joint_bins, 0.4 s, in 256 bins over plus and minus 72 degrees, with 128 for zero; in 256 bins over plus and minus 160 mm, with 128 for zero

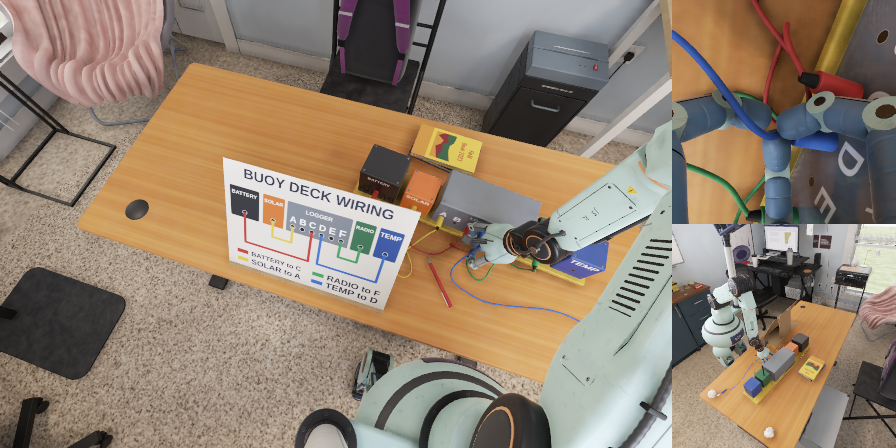R joints 13 49 126 122 19 -119, 398 -33 41, 23 22 -95, 94 -30 16, 7, tips 0 -18 133, 8 0 126, -9 0 127. Torso joints 308. Base. Head 17 66. Camera 26 227 817, 38 12 -92, 30 -96 0

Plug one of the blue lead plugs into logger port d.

128 128 130 132 129 123 12 128 128 128 128 128 128 128 128 128 128 128 128 128 128 128
